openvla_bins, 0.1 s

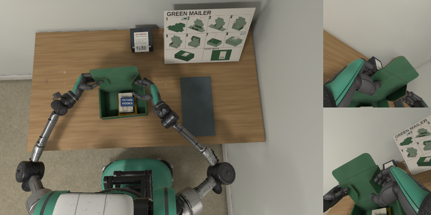R -118 -89 978, -90 -20 40, 25 -97 6, 34, tips 15 22 125, 21 72 126, 4 71 125, -12 71 122, -28 74 110. L -285 -130 985, 98 -14 15, 17 95 -26, 2, tips 16 -38 123, 23 -55 125, 5 -56 125, -12 -57 121, -26 -58 109. Base. Camera 1928, 0 -18 -98

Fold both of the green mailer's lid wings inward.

129 128 128 128 128 128 97 128 126 128 128 128 128 128 130 128 128 130 128 128 129 128 128 128 128 128 128 128 0 128 128 128 128 128 128 128 128 128 128 128 128 128 128 128 128 128 128
